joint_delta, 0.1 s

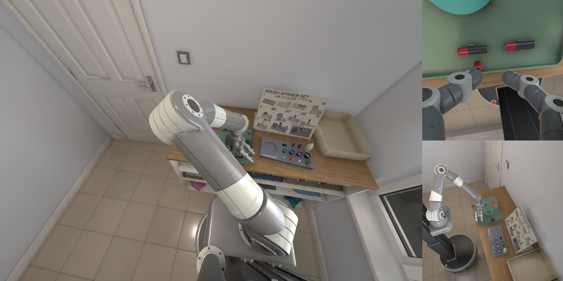R joints -65 51 -60 127 50 52 52, 462 84 944, -1 -6 -100, -25 -97 6, 25, tips 0 -25 175, 30 122 159, 0 23 178, -30 125 157. Torso joints 867. Base. Camera 11 166 1724, 56 7 -83, 13 -99 0

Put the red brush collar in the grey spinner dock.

R486504523499520486496500t500500500i500504496m500501500r500500500 B500500500
